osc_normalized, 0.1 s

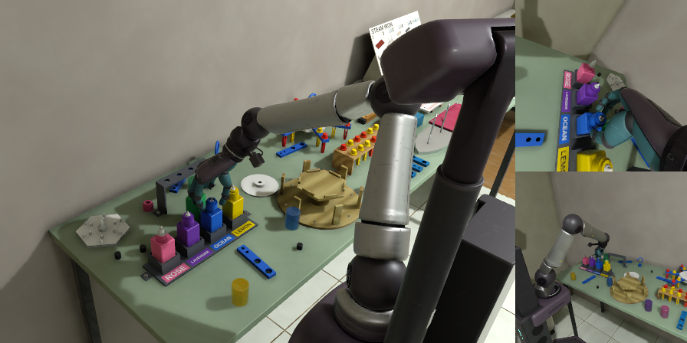R 531 -12 113, 0 0 -100, 52 86 -1, 37, tips 15 21 124, 24 73 125, 6 74 125, -10 40 64, -22 39 58. Base. Camera -188 667 880, 54 -63 -56, -74 -67 5

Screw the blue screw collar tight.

[0.000, 0.000, 0.000, -0.003, 0.000, 0.274, 0.23, 0.000, 0.000, 0.000, 0.000, 0.000, 0.000, 0.000, 0.000, 0.000, 0.000, -0.001, 0.007, 0.000, 0.000, 0.000, 0.000, 0.000, 0.000]
